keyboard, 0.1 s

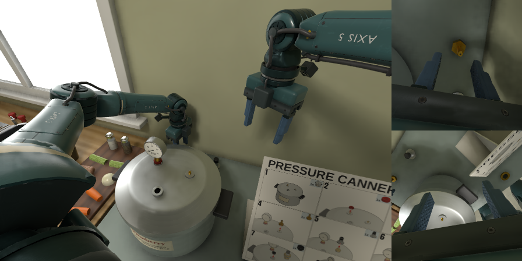R 160 262 343, 0 100 0, 60 0 -80, 75. L -60 518 563, 4 100 8, 54 -9 84, 46. Base. Head 35 38. Camera 1418, 0 61 79, 100 0 0

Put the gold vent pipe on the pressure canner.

L> f1
